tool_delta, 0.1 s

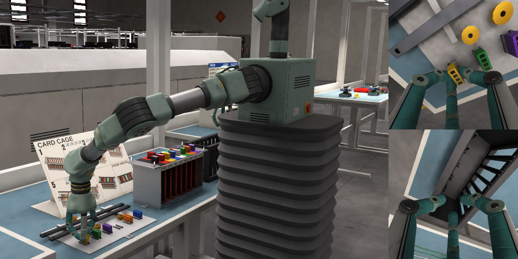R 146 376 2037, -1 100 0, -82 -1 57, 30, tips 0 -23 147, 20 12 146, -20 11 147. L -341 598 1233, 0 100 0, 58 -1 82, 7, tips 0 17 147, 5 -7 143, -5 -7 144. Base. Camera 627, 0 20 98, 100 -2 0

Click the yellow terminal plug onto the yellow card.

R500500500500500500501i499500500m500500500 L500504468500500500505t500476486i480515483m521516482 B500500500
